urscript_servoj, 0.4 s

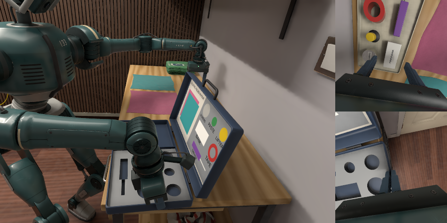R joints 89 18 -95 56 -88 71 0, 638 -102 37, 19 15 -97, 62 -78 0, 4. L joints 86 77 -80 59 -94 94 -73, 420 639 83, 1 0 -100, -82 -57 -1, 76. Torso joints 296. Base. Camera 788 -405 474, -40 79 -47, 87 49 8
servoj([1.5507, 0.3084, -1.6540, 0.9795, -1.5348, 1.2376, -0.0033]) # right
rq_move(246) # right
servoj([1.4930, 1.3390, -1.3882, 1.0253, -1.6414, 1.6463, -1.2797]) # left
rq_move(79) # left
set_torso([0.296])
set_base([0.000, 0.000, 0.0000])

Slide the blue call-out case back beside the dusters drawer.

servoj([1.5610, 0.3039, -1.6505, 1.0043, -1.5315, 1.2456, 0.0296]) # right
rq_move(255) # right
servoj([1.4921, 1.3412, -1.3882, 1.0272, -1.6402, 1.6446, -1.2798]) # left
